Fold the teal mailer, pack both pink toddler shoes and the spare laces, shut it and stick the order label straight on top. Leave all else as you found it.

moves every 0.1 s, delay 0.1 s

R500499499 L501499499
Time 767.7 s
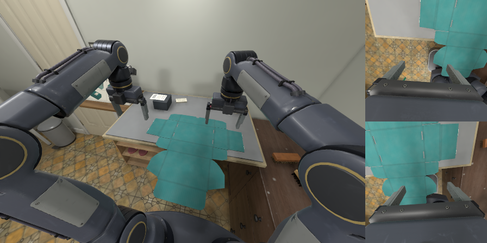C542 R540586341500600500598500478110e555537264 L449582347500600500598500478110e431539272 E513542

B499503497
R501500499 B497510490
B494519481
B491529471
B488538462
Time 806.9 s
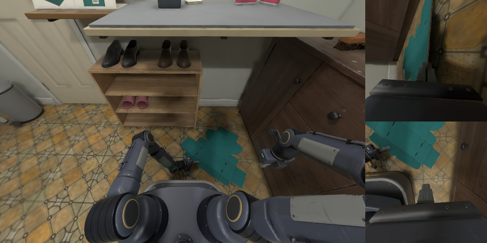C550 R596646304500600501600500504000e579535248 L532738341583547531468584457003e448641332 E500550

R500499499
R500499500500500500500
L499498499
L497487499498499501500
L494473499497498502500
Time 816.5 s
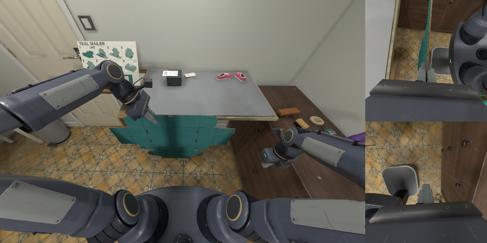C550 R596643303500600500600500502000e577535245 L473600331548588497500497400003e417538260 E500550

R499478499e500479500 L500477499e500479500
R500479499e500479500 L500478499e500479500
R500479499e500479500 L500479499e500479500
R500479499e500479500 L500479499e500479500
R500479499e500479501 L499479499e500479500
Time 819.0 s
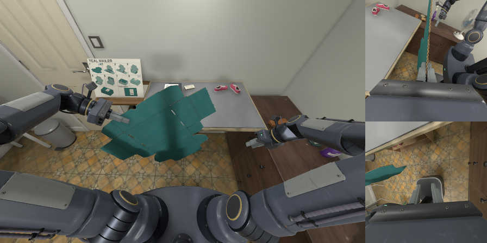C550 R587643331459590518590542494026e586539267 L441600332586552505519477405003e411541260 E500550

R486493543509506521507 L462503509490488476500
R486490539509506521500 L477508516487489476500
R486487536509506522507 L490513523485489475500
R486483533510506523500 L505519531482489473500
R486479530510506524507 L515523537480490473500e472539525
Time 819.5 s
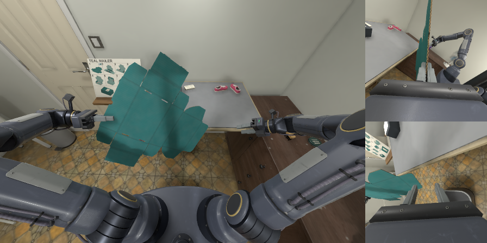C550 R579639353432564535566574494046e594547282 L424603339598511518522448417003e395555268 E500550

R487477527510507524500 L519525539479491473500
R487475525510507524507 L520526539479490473500
R487474524510507525500 L521526539478490473500
R487474524510506524500 L521524539479491474500
R487475524510506524500 L521525539479491473500
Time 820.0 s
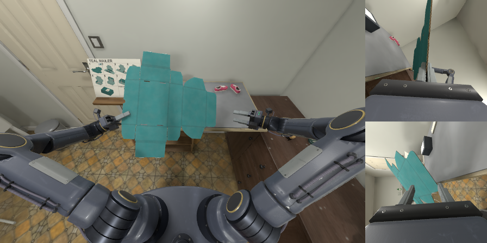C550 R571627368417521552527596504060e602556289 L432617361587473541499416447003e383577282 E500550

R487476524509506522500 L520524538480491474500
R482483522506504514500 L517520532483493478500
R478491518 L513514522488495484500
R483496510 L508507511493497491500
hold
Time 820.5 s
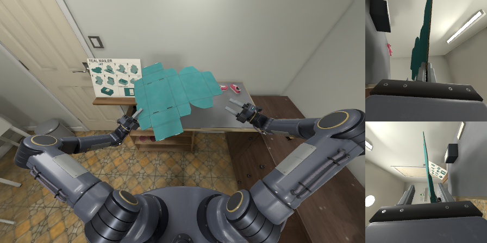C550 R562617381420490559498599514060e604564295 L441630380563457565466410473003e380597294 E500550

L501498499
hold
L500498499501500499500
hold
R500500499
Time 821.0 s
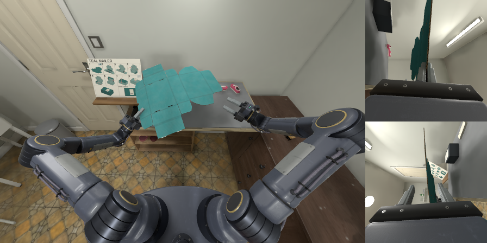C550 R560617382420490559498599514060e604564296 L442630381562457566464410475003e381598295 E500550

R500500498
L501499499
hold
hold
hold
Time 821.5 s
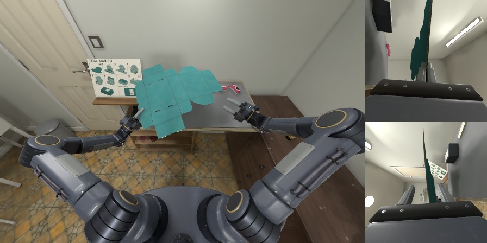C550 R560617382420490559498599514060e604564296 L442630381562457566464410475003e381598295 E500550

R492498507500500500495
R482497516500500500482
R471496524500499500500
R464495529500499500470
R461495530
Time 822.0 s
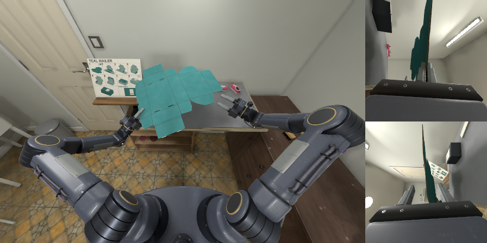C550 R553616388420490559498599514060e602565300 L442630381562457566464410475003e381598295 E500550

R462494529
R468495523
R475496517500500500470
R487497509
hold
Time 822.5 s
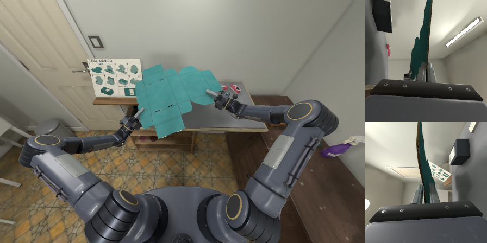C550 R534614403419490558498599514009e595569310 L442630380562457566464410475003e381598295 E500550

hold
L500499499500501500532
L500499499
hold
hold
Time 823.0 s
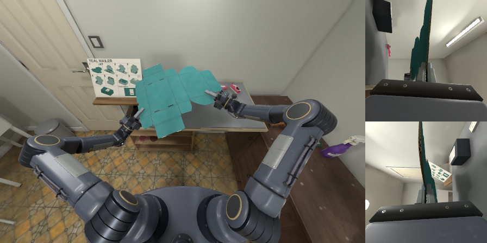C550 R533614403419490558498599514002e594569310 L442630381562457566464410475003e381597295 E500550

hold
hold
L500500498501500500505
L496502494
L490506488
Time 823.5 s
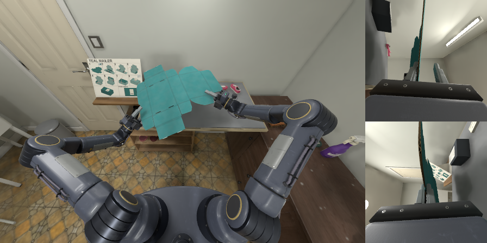C550 R534614403419491558498599514002e594569310 L441630380562456565464410474040e381598295 E500550

L484510483
L481513479
L480514477
R500497499 L478513475499500502476
R500487497501499500500 L473508468496503511500
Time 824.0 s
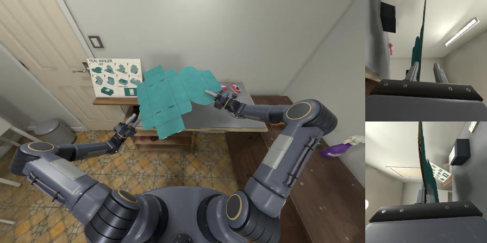C550 R534614403419490558498599514002e594569310 L432637370562457566464410475040e377600289 E500550

R500476494503497498500 L466503458492506521460
R498468485508491494500 L463500453490507525500
R497466478513486490500 L465501453490508526500
R497467473515482488500 L473500454490511525500
R496469471516480487500 L484498456490513523500
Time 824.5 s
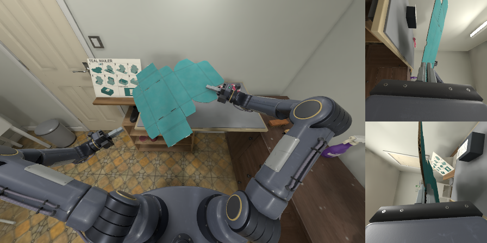C550 R532600396410494542507596528002e593563306 L414639347579496561500400492000e379577274 E500550

R496470469517480486500 L498496456490518521500
R496470469518480486500 L512495457490522518500
R493470469518479486500 L523493459490524516500
R491472470517479486500 L530492462490524515500
R486473470518479486500 L537491467491521517500
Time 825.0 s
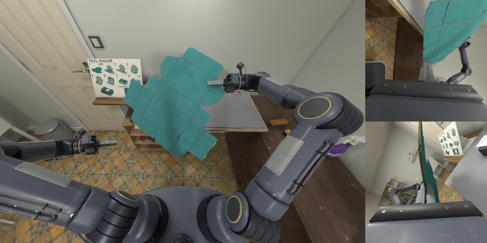C550 R530585380401515505514578561002e589556302 L418637325590534528534406505000e392557269 E500550

R482476471518480486500 L542490474493516518500
R479479472517480486500 L547489483497510521500
R480480474516479486500 L551488491500505523500
R490482481514483489500 L553487495502502524500
R499485488510488492500 L554487497503500525500
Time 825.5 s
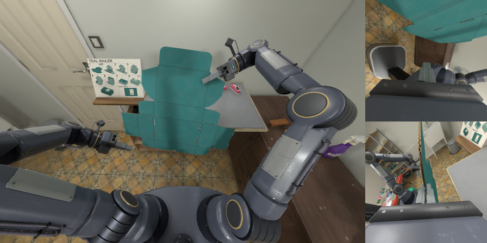C550 R520573366414545477504551586002e580551301 L443632316574567506567426503000e413540260 E500550

R503490493506493496500 L556487498504499525500
L554488499504498524500
L549489499504499522500
L545490499503499520500
L541491499502499517500
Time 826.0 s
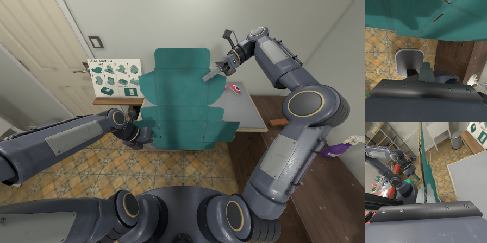C550 R521570364419552473498544590002e577550302 L470626316537592512593463500000e427534243 E500550

L540491499503499517500
L538491498503499517500
R500499499499500501500 L537490499503498515500e496514577
L533492500503498514500e513513570
L523495500503498510500e519509546
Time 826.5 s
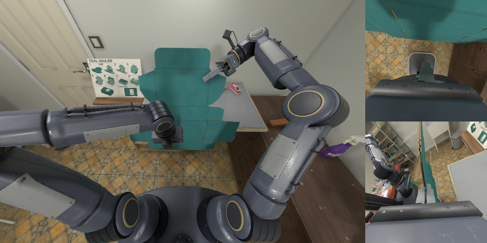C550 R521571364418551473498544590002e577551302 L492621316506599516600493501000e420539270 E500550

L509498499
hold
L498500498500500500500
L500500499
hold
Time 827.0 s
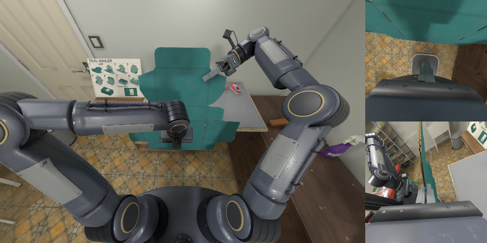C550 R521570364418551473498544590002e577551302 L495620316499598518600500502000e424541282 E500550

hold
B503497500
B512491500
B523483499
B533474498
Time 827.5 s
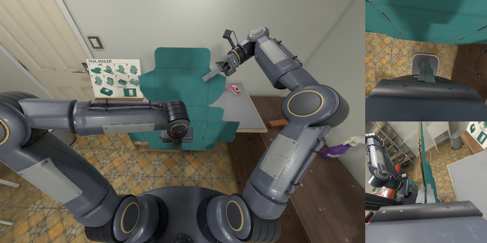C550 R521570364418551473499544590002e577551302 L496620317500598518600500502000e424541282 E500550

B541468498
B546464498
B547464498
B545465498
B540469498
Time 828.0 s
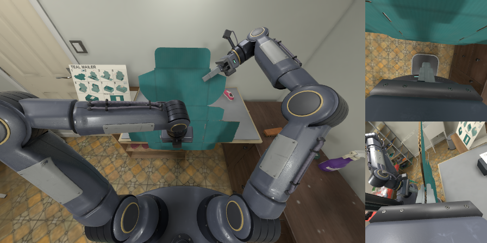C550 R521571364418551473498545589002e575551299 L495620316499598517600500502000e422541279 E500550

B533475499
B524482499
B511491499
L497499497
hold
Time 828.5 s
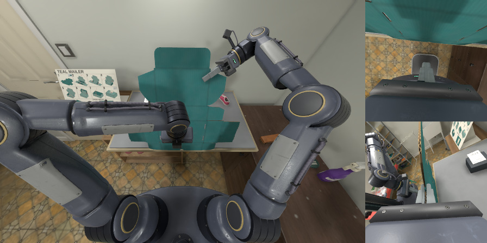C550 R521570363418551473498545589002e576550300 L495620315499598517600501502000e424540280 E500550

hold
hold
hold
hold
hold
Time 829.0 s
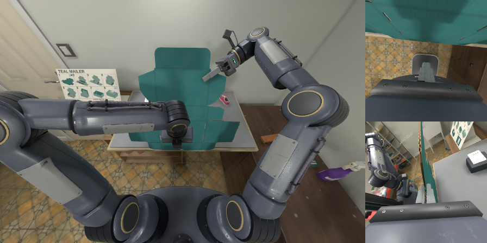C550 R521570364418551473498545589002e577551302 L495620316499598518600500502000e424541282 E500550

R500501497495500500500
R500506496491500499500
R500517498492500500500
R501527499494500500500 L500502500
R501533505 L500511503
